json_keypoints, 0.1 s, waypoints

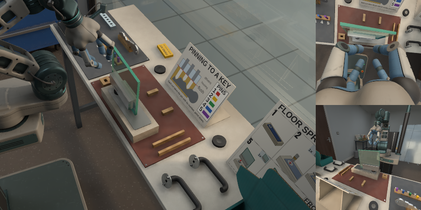R 399 -60 297, 40 -4 -92, -48 -86 -17, 41, tips 0 -30 157, 30 0 157, 0 30 157, -30 0 157. Base. Camera 192 -873 984, 32 59 -74, 91 -41 7
{"arm": {"points": [351.7, -54.9, 407.4, 414.2, -33.4, 302.6, 384.8, -86.1, 292.2], "thumb": [0.0, -30.0, 157.2], "index": [30.0, 0.0, 157.2], "middle": [0.0, 30.3, 157.4], "ring": [-30.0, 0.0, 157.0]}, "base": [0.0, 0.0, 0.000]}

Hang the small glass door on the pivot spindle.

{"done": true}
